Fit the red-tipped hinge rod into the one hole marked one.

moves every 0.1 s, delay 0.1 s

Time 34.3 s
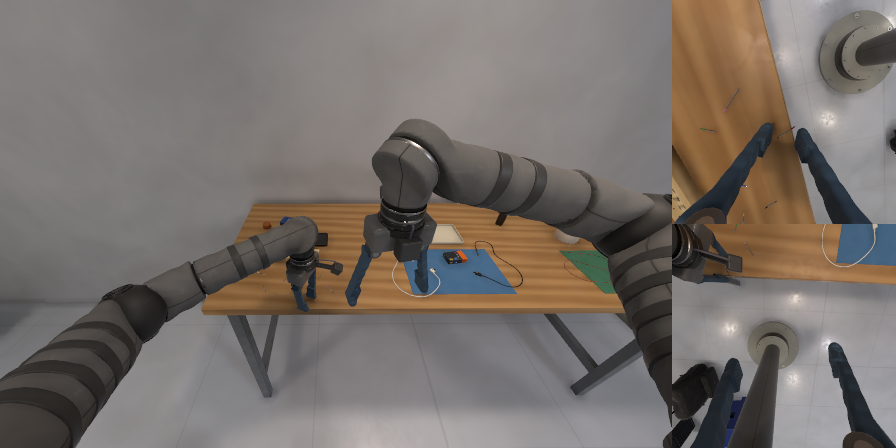C536 R524598325500600500598500522124e604554318 L478659365500600500461500408021e414594312

L503506501
L501508501
L499510500
L492508498
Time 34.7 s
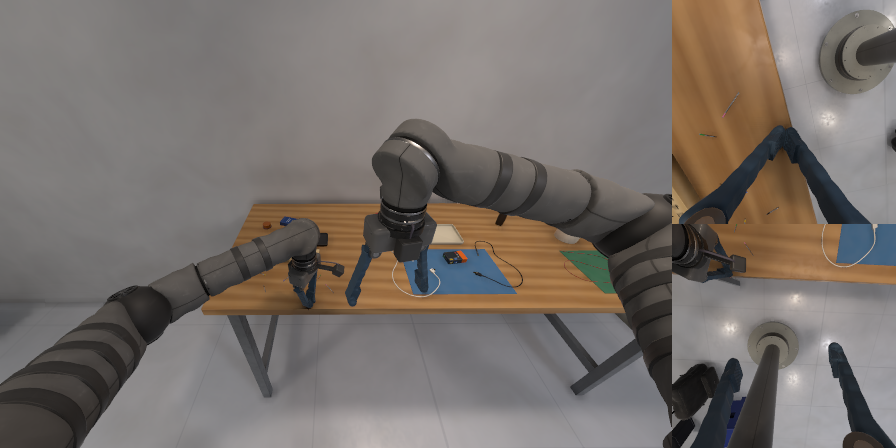C536 R524598325500600500598500522124e604554318 L479661366500600500460500408000e416595312

L485504494e486507492
L480502492
L480502492
L485502494
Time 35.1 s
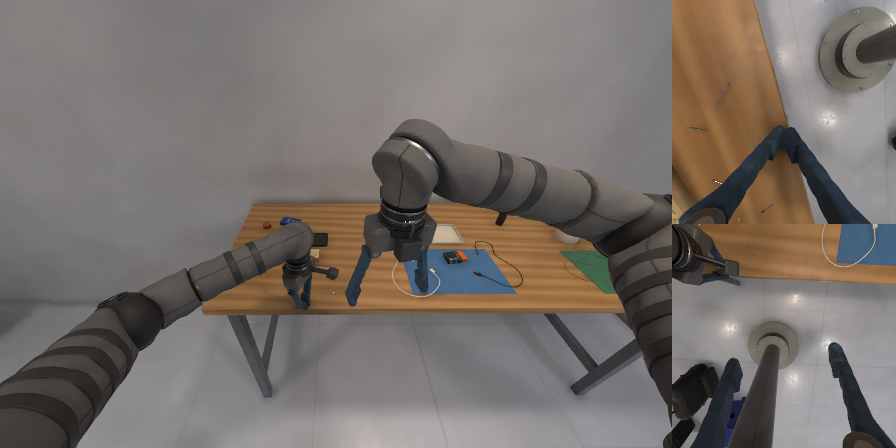C535 R524598325500600500598500522124e604554318 L475662364500600500460500408000e412597310

L490502496
L494498498
L498494499500500500540
L504491501500500500540
